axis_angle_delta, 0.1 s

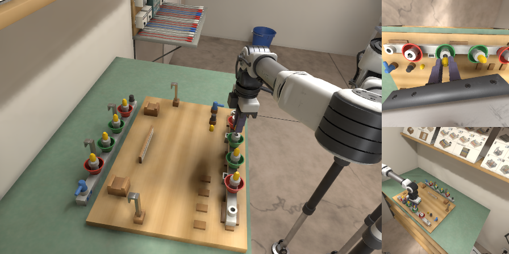R 541 -38 128, 0 1 -100, -25 97 1, 15. Base. Camera 638 628 652, 5 -77 -64, -99 -14 9

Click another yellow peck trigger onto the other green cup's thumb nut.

position: 0.0 0.0 -0.1; rotation: -0.79 0.41 0.46 0.1; gripper: 0.9
